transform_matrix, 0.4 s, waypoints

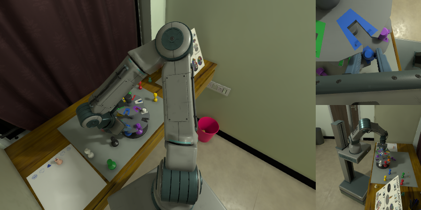R 391 41 113, 12 -49 -86, -97 -24 1, 31. Base. Camera -10 110 696, 56 -34 -75, -52 -85 0
matrix: 0.210 -0.971 0.117 0.391 -0.836 -0.240 -0.493 0.041 0.507 0.005 -0.862 0.113; gripper: 0.031
base: 0.000 0.000 0.000

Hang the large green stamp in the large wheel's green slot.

matrix: 0.200 -0.973 0.115 0.389 -0.841 -0.231 -0.489 0.047 0.502 0.001 -0.865 0.119
